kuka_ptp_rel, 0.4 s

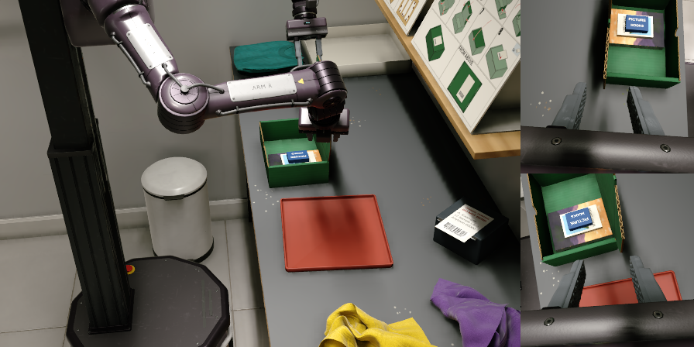R joints 36 49 -38 79 -76 3 21, 516 -218 993, 9 61 -79, 98 -18 -2, 48. L joints 58 45 -69 75 -66 16 24, 540 152 1001, 1 -63 -78, -100 -1 0, 44. Torso joints 890. Base. Camera 276 -1600 1870, 5 82 -57, 100 -9 -4

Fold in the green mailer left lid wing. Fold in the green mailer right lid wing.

R: PTP_REL {A1 14.63, A2 -4.49, A3 -13.97, A4 -14.80, A5 -3.70, A6 8.20, A7 -12.97}
L: PTP_REL {A1 -0.19, A2 0.24, A3 0.09, A4 0.51, A5 0.16, A6 -0.17, A7 0.17}
